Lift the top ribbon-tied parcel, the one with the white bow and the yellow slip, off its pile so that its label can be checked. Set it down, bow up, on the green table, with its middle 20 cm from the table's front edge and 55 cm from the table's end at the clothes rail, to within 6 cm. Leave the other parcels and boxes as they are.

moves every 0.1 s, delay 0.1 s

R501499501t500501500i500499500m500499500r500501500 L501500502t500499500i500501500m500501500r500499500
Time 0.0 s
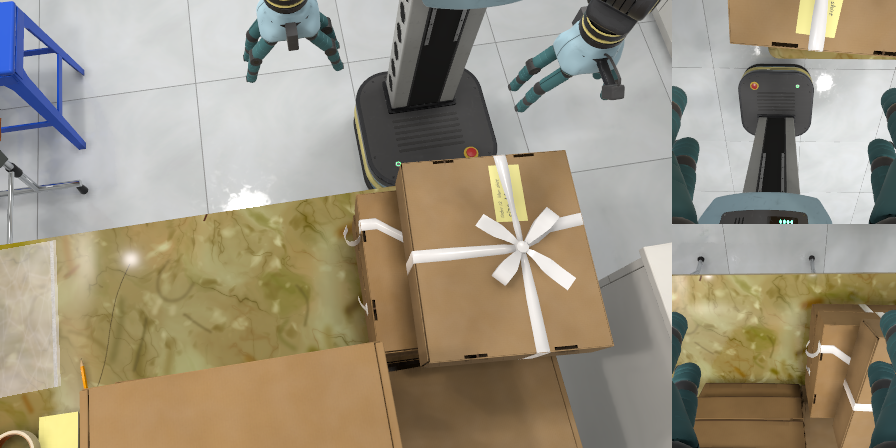C570 R483683381500600500599500516111t519434631i519566631m481566631r481434631e474658451 L584686371500600500401500484112t519566631i519434631m481434631r481566631e621667428

R502500499499498501500t500512500i500488500m500488500r500512500 L503500501499501501500t500495500i500505500m500505500r500495500
R504501496497495501500 L505501500497502503500
R508503491494491502500t500511500i500489500m500489500r500511500 L509501499494504506500t500495500i500505500m500505500r500495500
R512505487492487503500t500511499i500490499m500490499r500510499 L513502498491506509500t500496500i500505500m500505500r500495500
R514506483490483504500t500511500i500489500m500489500r500511500 L516502497488507512500t500496501i500507502m500507502r500493502
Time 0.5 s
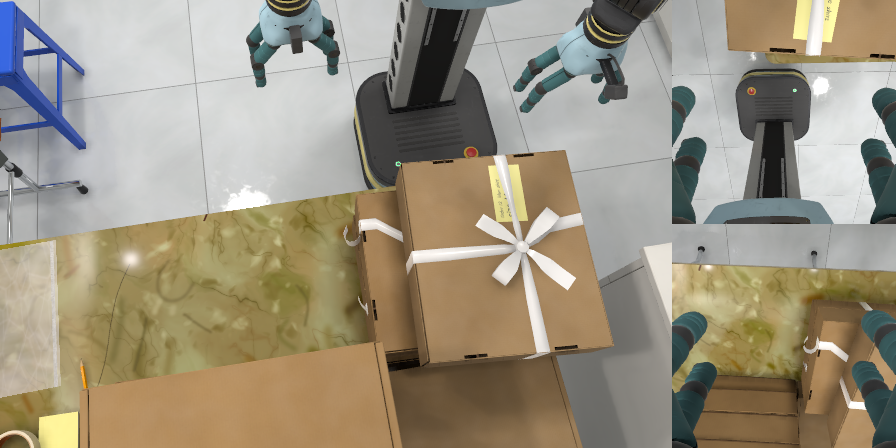C570 R485684378498600495597503524087t519449631i519552632m481552632r481448632e474658451 L586687369495600495401495487103t519559631i519440631m481440631r481560631e631664428

R515507480488481505500t500511500i500489500m500489500r500511500 L518502496487509514500t500487502i500520503m500520503r500480503
R515507479487479505500t500512500i500489500m500489500r500511500 L518502496486509515500t500496501i500506501m500506501r500494501
R515508478487479505500t500512500i500489500m500489500r500511500 L518503496486510515500t500491501i500514501m500514501r500486501
R515508478487479504500t500505500i500489500m500489500r500511500 L518503495486510515500t500506498i500490497m500490497r500510497
R515508478487479504500t500505500i500495500m500495500r500505500 L519503495486510515500
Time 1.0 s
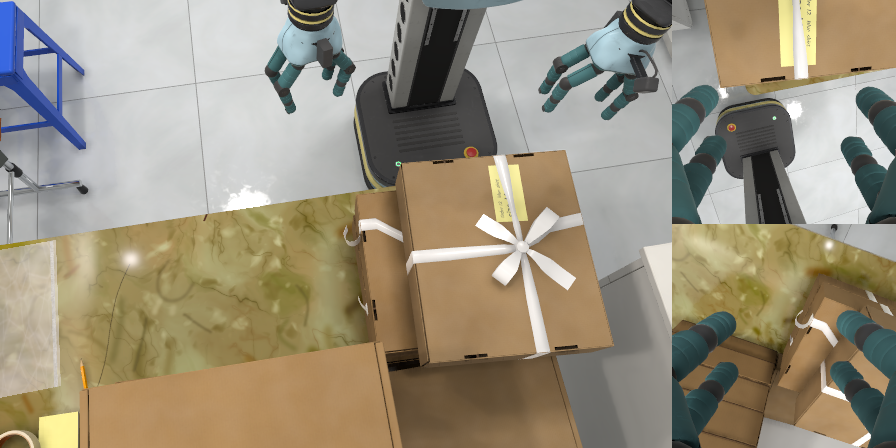C570 R490687368495597478586515549054t519466631i519536631m481536631r481464631e473659450 L593688367474594478403474503081t519550633i519454633m481454633r481546633e656665431

R515508478487479504500i500495500m500495500r500505500 L519503495486510515500i500489498m500489498r500511498
R515508478487479505500t500507499i500492499m500492499r500508499 L519504495485510515500
R515508478487479505500t500501499i500498499m500498499r500502499 L519503495485510515500
R514508478487478505500t500499500 L519504494486509515500
R514508478487478504500i500502500m500502500r500498500 L519503494486509515500
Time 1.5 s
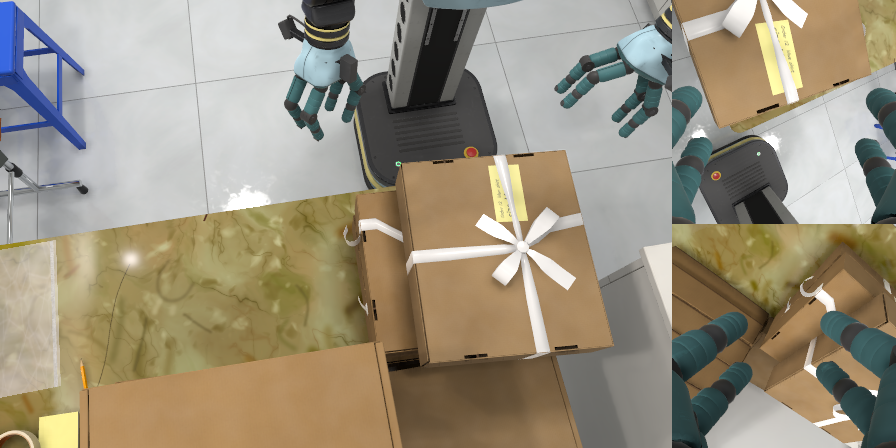C570 R496691358497592461566531568045t519470631i519531631m481531631r481469631e470663448 L599689363451580465413457524098t519557631i519443631m481443631r481557631e674673435

R514508478487478504500 L519504493486510515500
R515508478487479504500 L518504493486510515500
R515508478487479505500 L518505493486510515500
R515508477486479505500 L518505493486510515500
R514508477486479505500 L518505494486510515500
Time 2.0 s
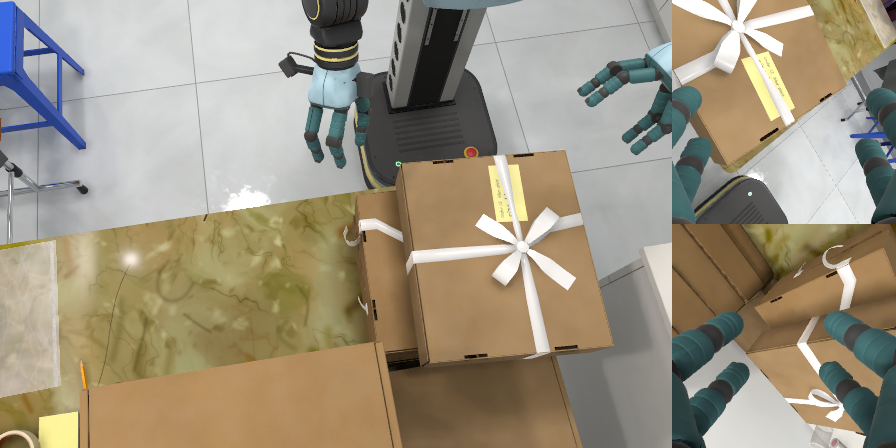C570 R501694349505585447544546577047t519468631i519532631m481532631r481468631e468666446 L605691360433562460426448542098t519557631i519443631m481443631r481557631e685683438

R513509477487479504500 L518504494485510515500
R513509478487479504500 L518505494485509515500
R513509477487479504500 L518505493485509515500e511530506
R514508477487479504500 L518505492486509515500
R513507478487480504500 L517504493487509514500
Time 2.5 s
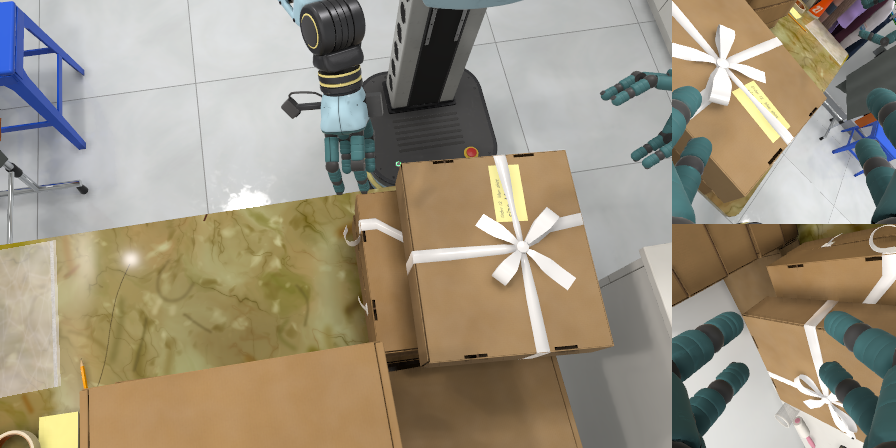C570 R508698338518574436514563577047t519468631i519532631m481532631r481468631e465672441 L613692357415536460447445564098t519557631i519443631m481443631r481557631e693699442

R511507480488481504500 L515504494488508512500
R509506484490484503500 L512503495490507510500
R507505488492488502500 L509502497492505508500
R504502493495493501500 L506501498495503506500
R502501497497496501500
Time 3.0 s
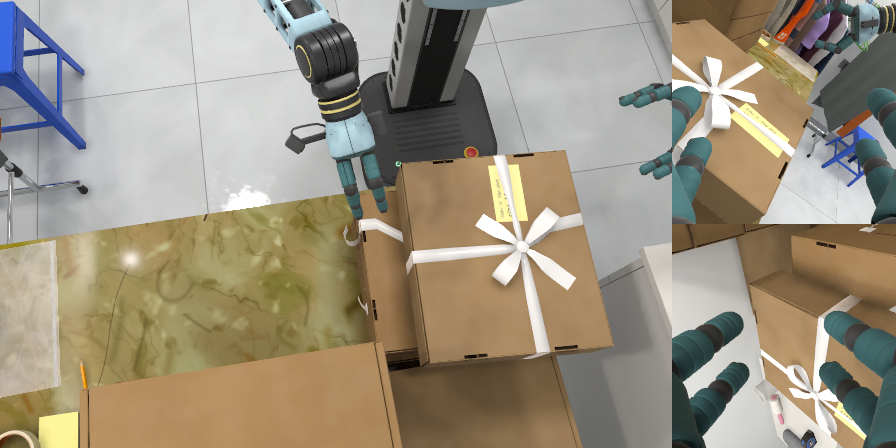C570 R512700331529567432496572569047t519468631i519532631m481532631r481468631e465675438 L617693354408519465460447575098t519557631i519443631m481443631r481557631e693707442

hold
hold
hold
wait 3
R501499503 L500499503
hold
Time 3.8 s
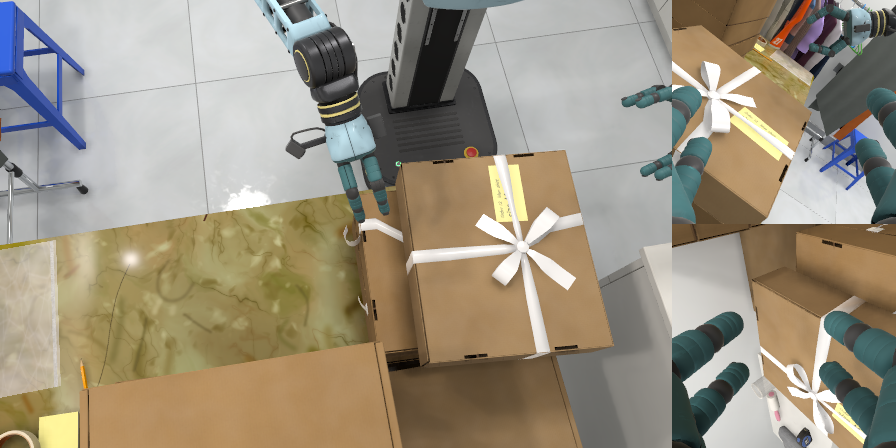C570 R512701330530566431494573568047t519468631i519532631m481532631r481468631e464676438 L618693354408517465462448576098t519557631i519443631m481443631r481557631e693708442

hold
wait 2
L500500501
R500503501e500506498 L500504501e499503498
R500510501e500512498 L500510501e499510498
R500519501e500520498 L500519501e499518499
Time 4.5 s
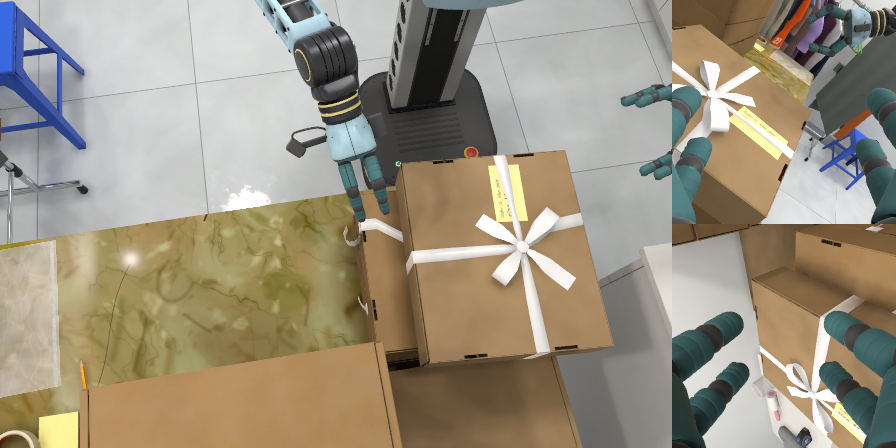C570 R512701331530566431494573568047t519468631i519532631m481532631r481468631e464676438 L617694354408517465462448576098t519557631i519443631m481443631r481557631e693708442

R501527501e500525499 L500527501e499525499
R501532501e500529499 L500532501e500530500
R500533502e500530499 L500533502e500531499
R500530502e500529499 L500530502e499530499
R500527502e500527499 L500528502e499528499
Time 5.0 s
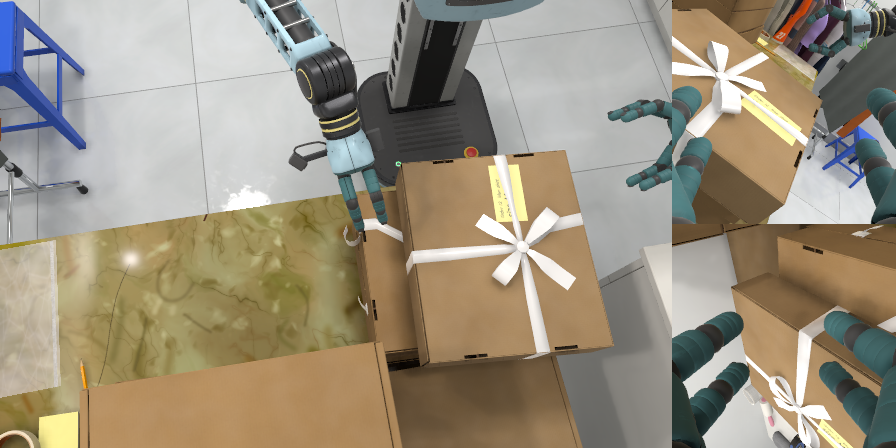C570 R512713331530566431494573568047t519468631i519532631m481532631r481468631e464687437 L617706354408517465462448576098t519557631i519443631m481443631r481557631e693718442

R500524501e501525499 L500525501e499526498
R500525501e501525499 L500526501e499526498
R500525501e501525499 L501525501e499526498
R500525501e501525499 L501525501e499526499
R501525502e501525499 L501525502e499526499
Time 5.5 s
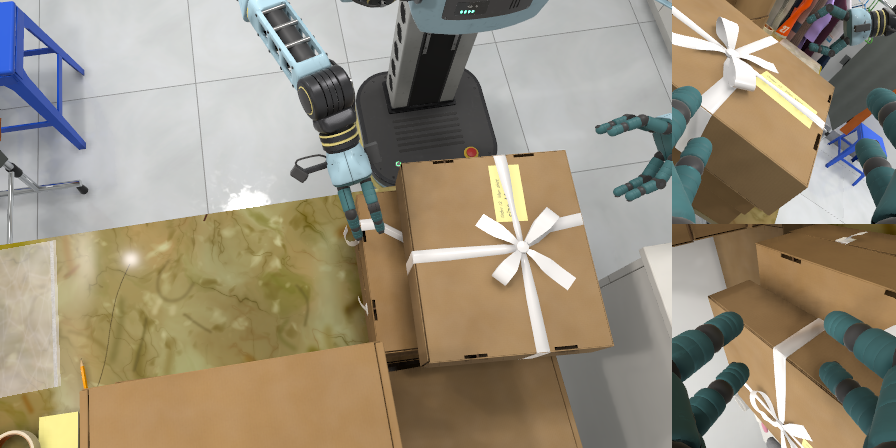C570 R512725331530566431494573568047t519468631i519532631m481532631r481468631e464700438 L617718354408517465462448576098t519557631i519443631m481443631r481557631e693731442

R501525502e501525499 L500524502e499526498
R501521502e502524499 L500521501e499525498
R500515501e502520499 L500515501e498520497
hold
hold
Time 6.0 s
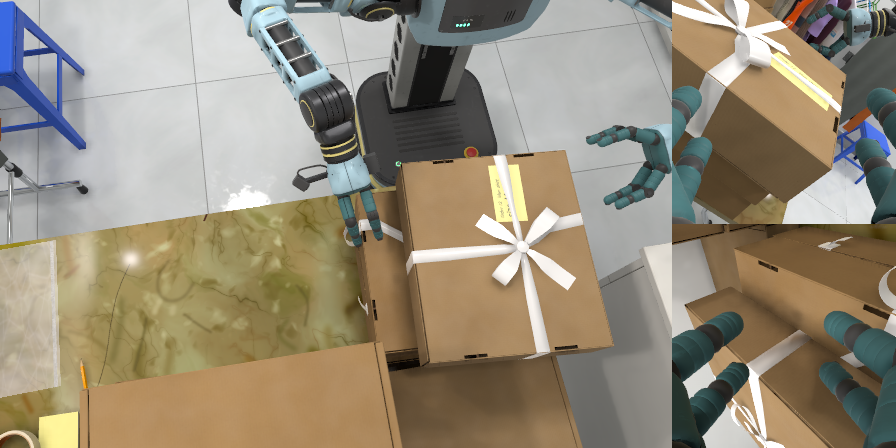C570 R512733331530566431494573568047t519468631i519532631m481532631r481468631e464708438 L617725354408517465462447576098t519557631i519443631m481443631r481557631e693739442

hold
hold
hold
R505506499 L495506498
R510512496 L490512494
R517521493 L483520489499501499500
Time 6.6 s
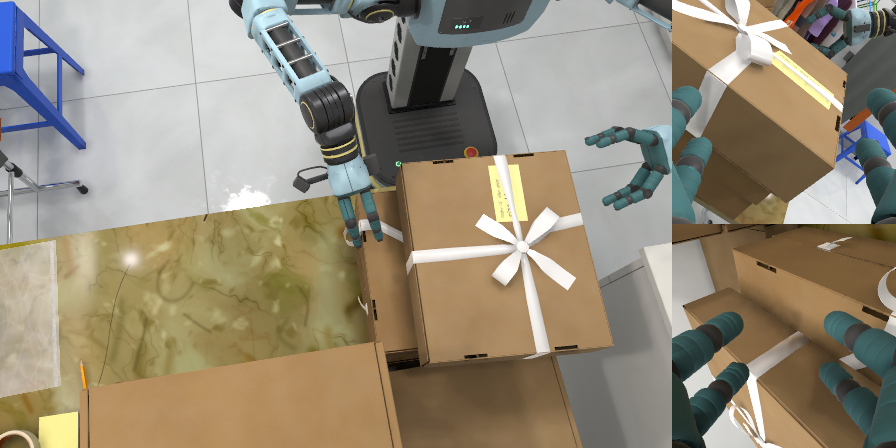C570 R513734330530566431494573568047t519468631i519532631m481532631r481468631e465709437 L616727354408517465462448576098t519557631i519443631m481443631r481557631e693741441

R521525492 L479524487
R524523495 L476523489
R524517499 L476517492
R522509502 L478510496
R518504503 L482505499
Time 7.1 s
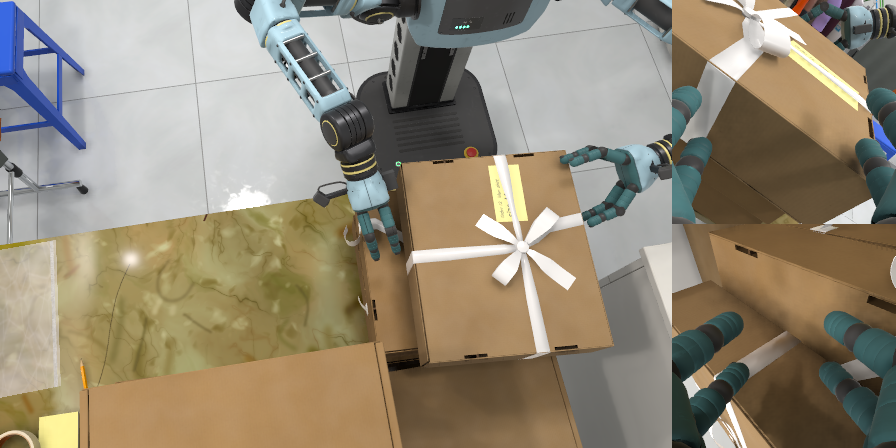C570 R522743328530566431494573568047t519468631i519532631m481532631r481468631e469705433 L607735349407517466462448577098t519557631i519443631m481443631r481557631e688744436

R516501503 L484502500
R514500503 L487500500
R510499502 L490499500
R508496502 L491497500
R506490503 L493492501i500504501m500504501
